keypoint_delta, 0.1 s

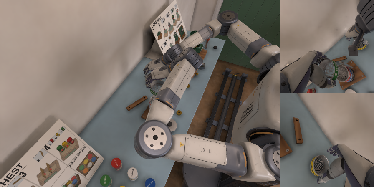R 64 734 707, 2 99 12, -98 0 18, 92, tips 15 -7 125, 22 101 125, 4 101 125, -13 101 122, -27 99 105. L 70 590 499, -7 99 -11, 87 0 -50, 73, tips 15 -3 124, 21 -90 126, 4 -92 125, -12 -88 122, -27 -86 110. Base. Camera 1657, -3 79 61, 100 3 0

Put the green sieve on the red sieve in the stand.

R500500500495500501504500500t500499500m500500500r500500500l499501500 L499515501490499506515501490t499484500i499507501m500505500r500502500l500496499 B500500500
